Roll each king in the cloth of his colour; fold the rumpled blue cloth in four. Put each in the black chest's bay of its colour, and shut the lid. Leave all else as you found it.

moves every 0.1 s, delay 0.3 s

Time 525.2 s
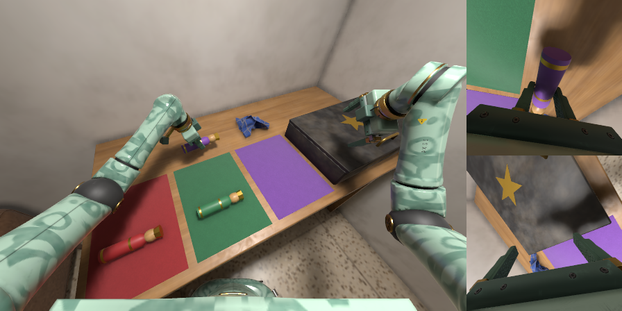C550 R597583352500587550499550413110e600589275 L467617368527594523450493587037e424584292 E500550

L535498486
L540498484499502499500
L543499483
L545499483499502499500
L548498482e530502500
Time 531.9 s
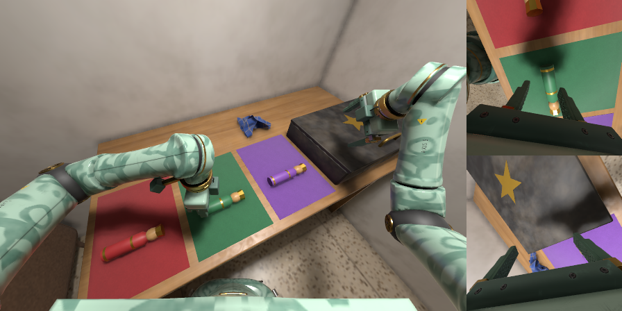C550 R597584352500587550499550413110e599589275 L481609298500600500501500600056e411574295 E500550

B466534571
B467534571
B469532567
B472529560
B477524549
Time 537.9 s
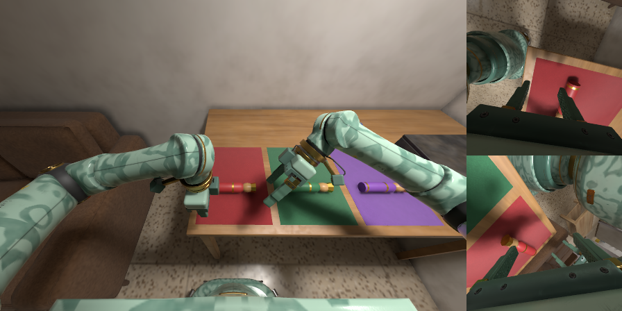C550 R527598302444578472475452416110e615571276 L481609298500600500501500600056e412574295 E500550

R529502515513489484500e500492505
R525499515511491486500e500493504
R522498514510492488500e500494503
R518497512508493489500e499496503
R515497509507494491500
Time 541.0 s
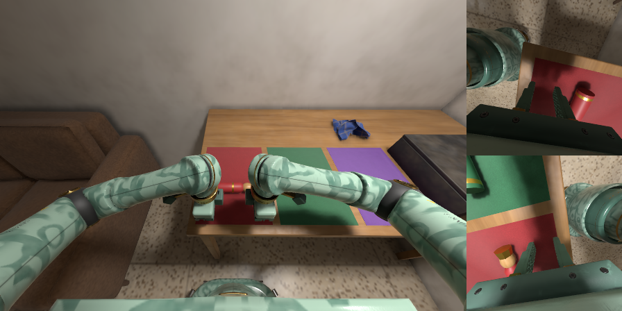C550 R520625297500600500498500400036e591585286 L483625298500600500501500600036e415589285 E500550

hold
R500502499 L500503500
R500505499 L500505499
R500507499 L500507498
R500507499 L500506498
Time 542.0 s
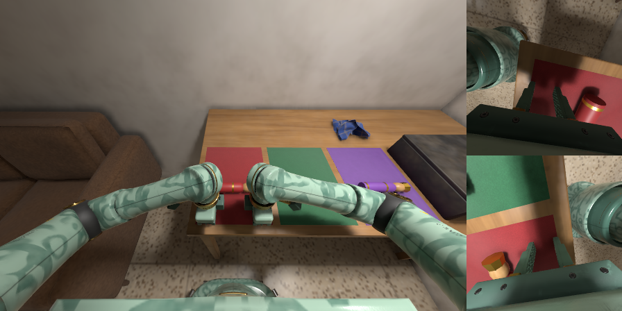C550 R520631297499600500498500400036e590588283 L483631297500600500501500600036e415592282 E500550

hold
R500502500500500500497 L500501500500500500497
R500501501 L500501501
R500501502500500500497 L500501503500500500497
R500501504 L500501504
R501501505500500500497 L500501505500500500497
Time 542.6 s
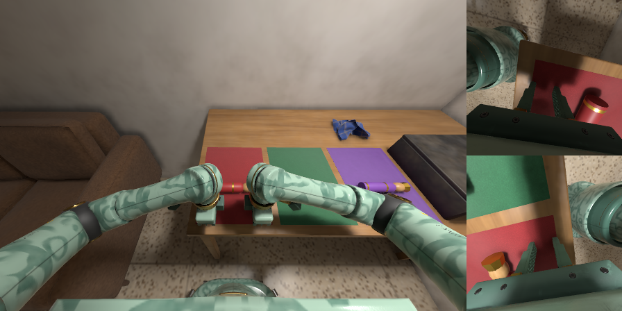C550 R520631297499600500498500400033e590589283 L483631297500600500501500600033e415593281 E500550

R501501505 L500501505
R501501505500500500497 L500501505501500500497
R500501504 L500501504
R500501502500500499497 L500501502500500500497
hold
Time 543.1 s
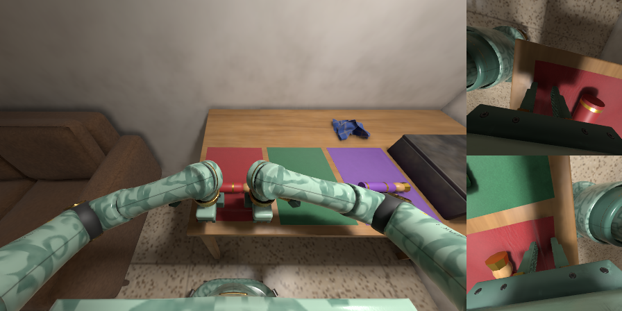C550 R520631299499600500499500400025e590589283 L483631299500600499501501600025e416593282 E500550

R500501500500500500497 L500501500500500500497
hold
R501501500500500500497 L500501500501500500497
hold
R500501500500500500497 L499501500500500500497
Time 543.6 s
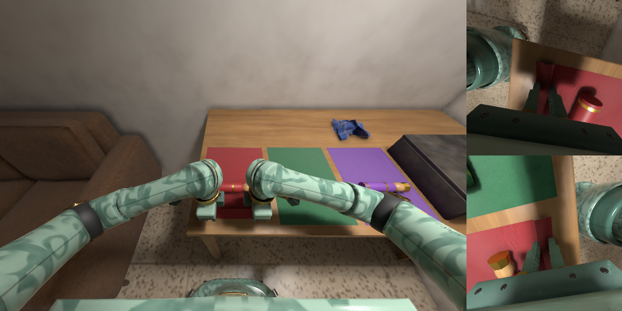C550 R520631300500600500499500400019e590588283 L483631300500600499501501600019e416593282 E500550

hold
R500501500500500500497 L500501500500500501497
R501501500500500500495 L500501500500500501494
R501501500500500500496
R500501499500500500497 L500501500500500500497
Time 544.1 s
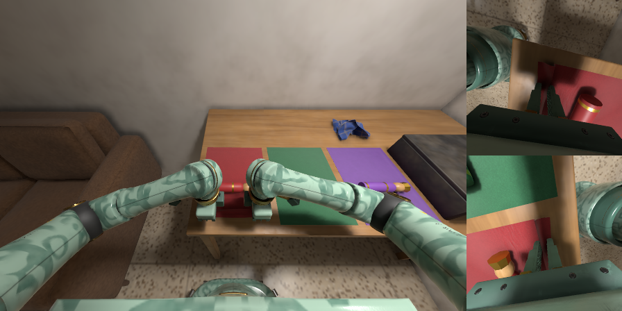C550 R520631300499600500499500400010e590588283 L483631300500600500501500600010e415593282 E500550

hold
hold
hold
R501494501500500500497 L500494501500500500497
R501486502 L500486502
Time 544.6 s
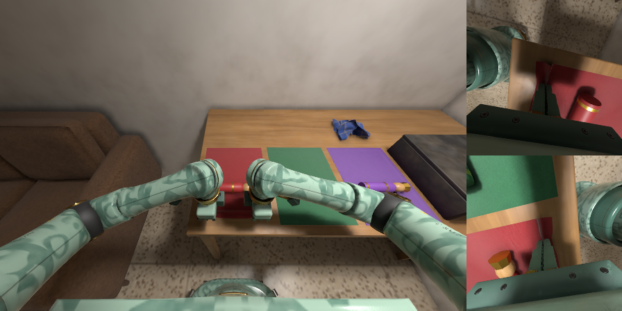C550 R520631300499600500499500400002e590588283 L483631300500600500501500600002e416592282 E500550

R500482504 L500482503
R500484504 L500484504e500490509
R500486505 L500486506
R500487506 L500487506
R500488507 L500488507
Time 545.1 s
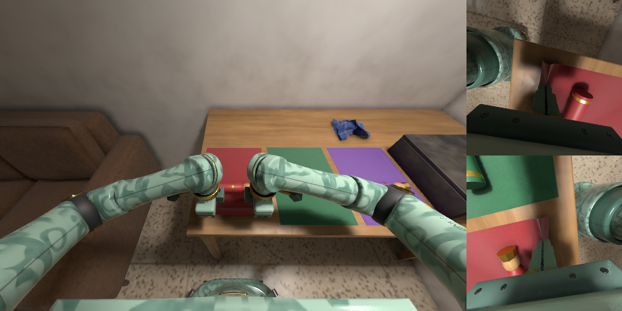C550 R520625301499600500499500400002e590584287 L483625302500600500501500600002e416588286 E500550

R500489508 L500489508
R500489509 L500490509
R500490510e497495505 L500490510
R500491512 L500491511
R500492514 L500492513501500500500
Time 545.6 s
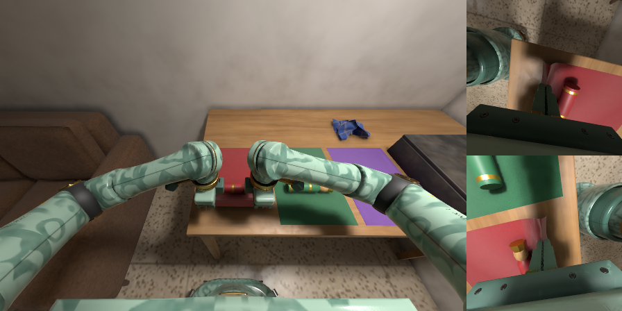C550 R520619305499600500499500400002e590580290 L483620305500600499501501600002e416584290 E500550

R500493515 L500492515
R500494515 L500493516e504497503
R500496510 L500496510e504500501
hold
L500499500
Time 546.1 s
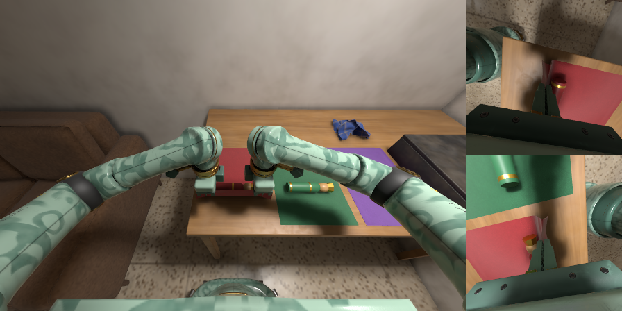C550 R520615313500600500499500400002e588576293 L483615313500600500501500600002e417580294 E500550

hold
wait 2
L500500499
R500500501 L500500500
R500501507 L500501507
R500502513 L500502514
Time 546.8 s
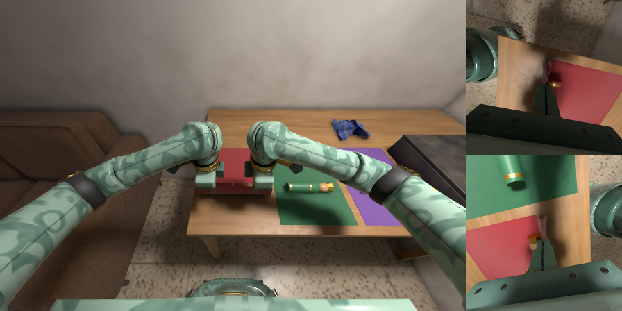C550 R520614314499600500499500400002e588576293 L483615314500600500501500600002e418580294 E500550

R500503516 L500503516
R501504515 L500504514
R500505513 L500505513
R500506512e493507498 L500506512
R500508511e493509497 L500508512
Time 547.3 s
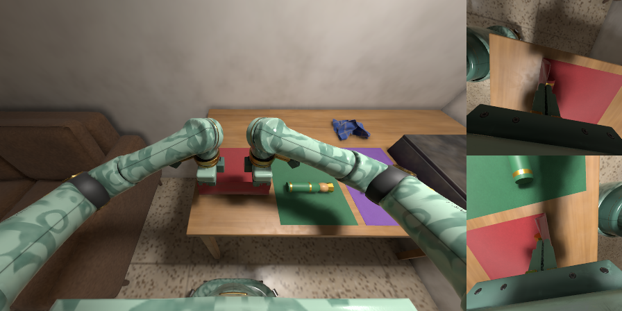C550 R521616320499600500499500400002e586576294 L483616320500600500501500600002e420581294 E500550

R501508509e494508497 L500508510500500500500
R500506505 L500506505
hold
hold
hold
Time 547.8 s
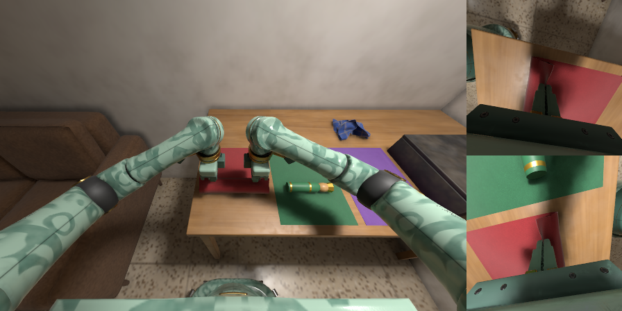C550 R521619325499600500499500400002e584580293 L483620326500600499501501600002e422583293 E500550

R500500500500501500528 L500499500500500500528
hold
R500499500
hold
hold
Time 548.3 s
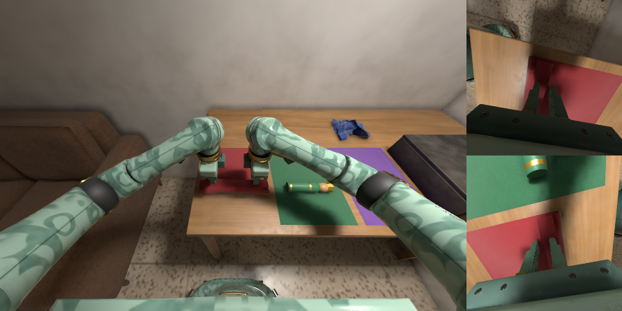C550 R520620326499600500498500400030e583580292 L483620326500600500501500600030e423583293 E500550

hold
hold
hold
hold
R500498485500500500492 L500499485500500500492e495503497
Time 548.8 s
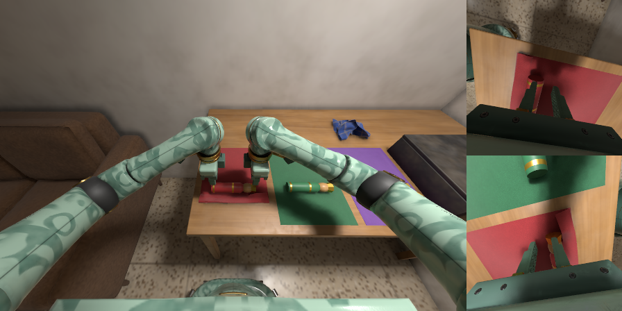C550 R521620326499600500498500400030e584580293 L483620326500600500501500600030e423583293 E500550

R500497472 L500498472e490502495
R500497470500500500492 L499497470500500500492e489500496
R500499476 L499499476500500500492
R500505483499500500494 L500505483500500500493
R500509489 L500509488500500500494
R500513492500499499497 L500513492499500500496
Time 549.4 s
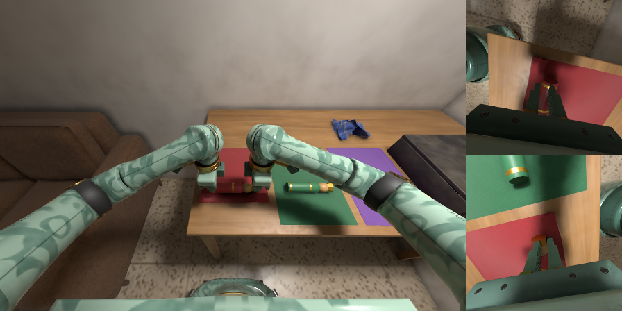C550 R520619316499600500498500400014e587580292 L483619316500600500501500600014e419584292 E500550

R500515494 L500515495499500500497
R500514497500500500500 L500514498
R500511499 L500511499
R500509499 L500509499
R500508500 L500509499
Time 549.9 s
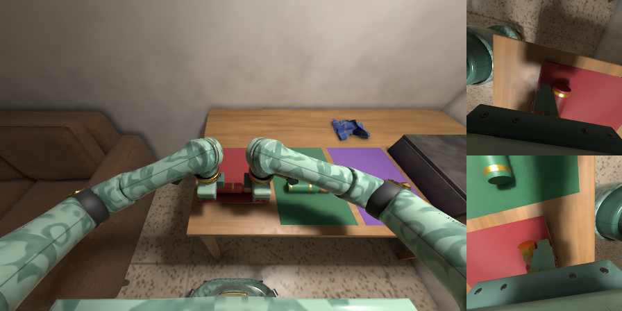C550 R520625311500600500499500400000e588583289 L483625311500600500501500600000e418588288 E500550

R500508500 L500508500e503508493
R500507499 L500507500e503508494
R500504499 Le502504496
hold
hold
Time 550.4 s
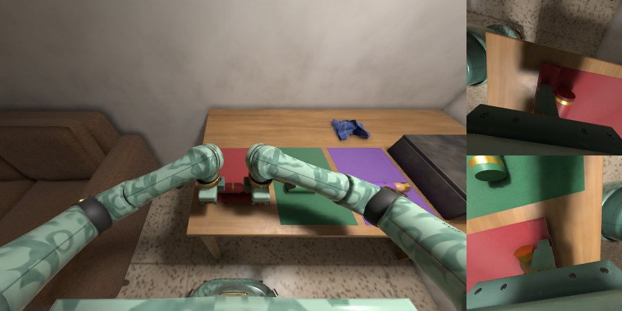C550 R520630311500600500499500400000e587587286 L483631311500600500501500600000e419593284 E500550

hold
R500501500 L500501499
R500501499 L500501498
R500501495e500504497 L500501495
R500502492e501505496 L500501492
R500501488e502504496 L500501488
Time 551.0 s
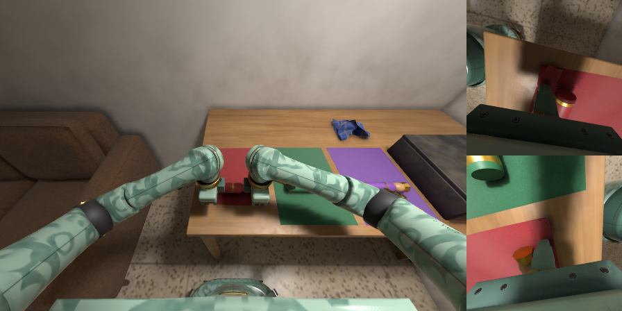C550 R520631311500600500499500400000e587588285 L483631311500600500501500600000e419593283 E500550

R500501485 L500502485
R500502483 L500502484
R500502482 L500502483
R500502480 L500502480
R500502479 L499502478
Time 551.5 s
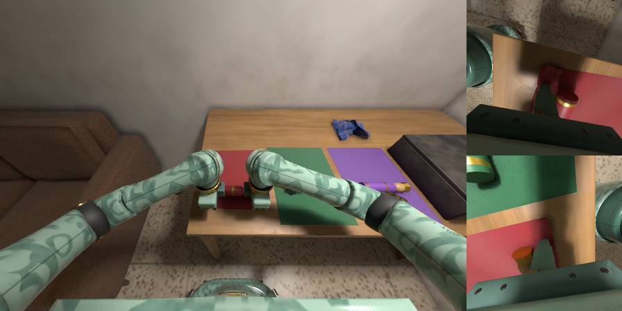C550 R520631307500600500499500400000e588589284 L483631307500600500501500600000e418593282 E500550

R500501476 L499502476
R500501476 L500502476e497505493
R500501484 L500502484
hold
hold
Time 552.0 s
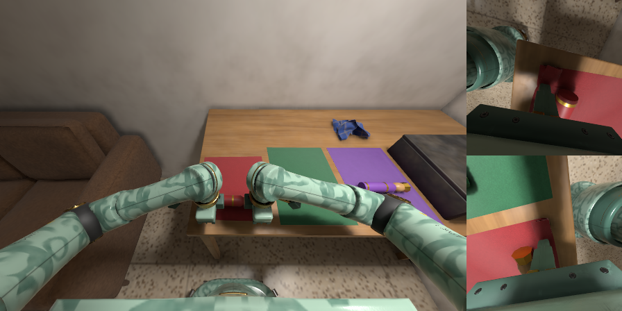C550 R520631297500600500499500400000e590589282 L483631297500600500501500600000e415593281 E500550

hold
R500501495 L500502495
R500501491 L500502490
R500501488 L499502488
R500501488 L499502488
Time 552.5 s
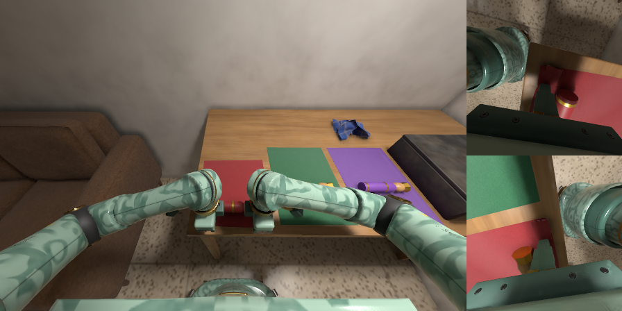C550 R520631292500600500499500400000e591589282 L483631293500600500501500600000e415594280 E500550

R500501489e500504496 L500502489500500500500
R500501490 L500502490
R499501490 L500501489
R499501489 L500501489
R500501489 L500502489
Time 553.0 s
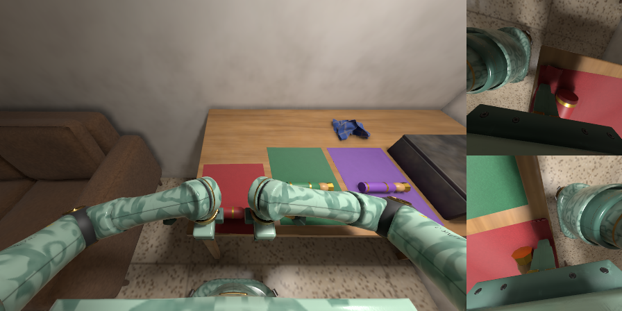C550 R520631287500600500499500400000e591590281 L483631288500600500501500600000e414595279 E500550

R500501490 L500501489
R500501490 L500501490
R500500491 L500501492
R500498493 L500498493
R500495495 L500496494e500500500
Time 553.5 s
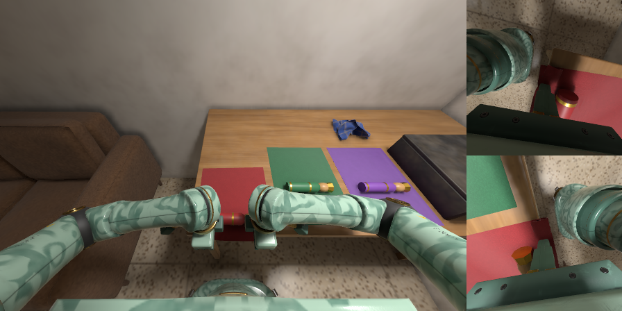C550 R520631283500600500499500400000e591590280 L483631283500600500501500600000e414595279 E500550

R500496497
L500498498
hold
hold
L500500500
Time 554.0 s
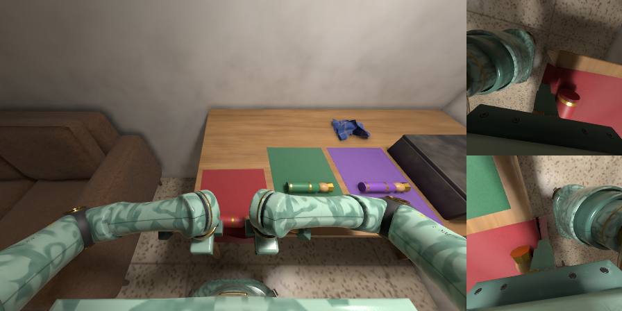C550 R520630280500600500499500400000e591590281 L483630280500600500501500600000e414595279 E500550

hold
hold
hold
hold
hold
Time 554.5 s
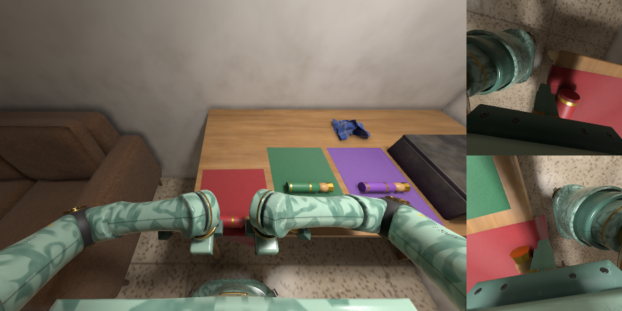C550 R520630280500600500499500400000e591590281 L483630280500600500501500600000e414594279 E500550

hold
hold
hold
hold
hold
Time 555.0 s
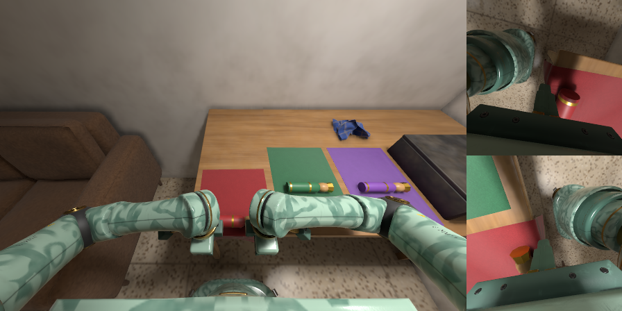C550 R520630280500600500499500400000e591590281 L483630280500600500501500600000e414594279 E500550

hold
hold
hold
hold
hold
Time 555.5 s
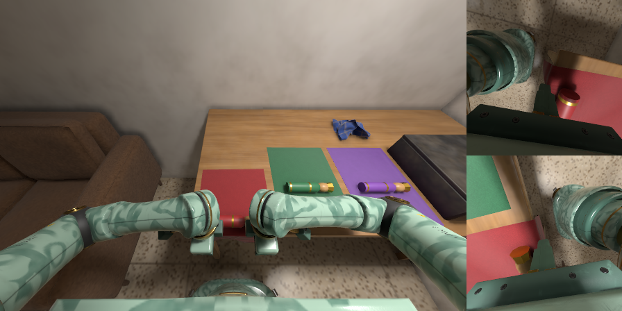C550 R520630280500600500499500400000e591590281 L483630280500600500501500600000e414594279 E500550

hold
hold
hold
hold
hold
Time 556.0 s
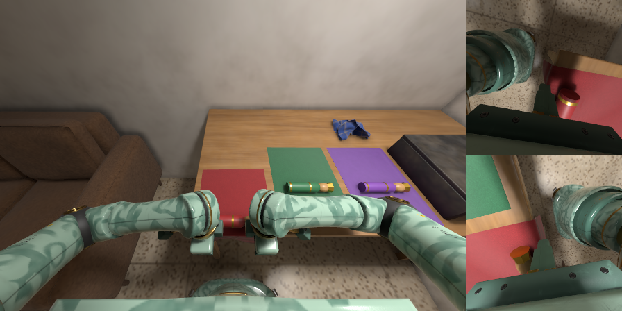C550 R520630280500600500499500400000e591590281 L483630280500600500501500600000e414594279 E500550

hold
hold
R500488500 L500489500e499487514
R500478500 L500479500e499475526
R499476500 L499476500
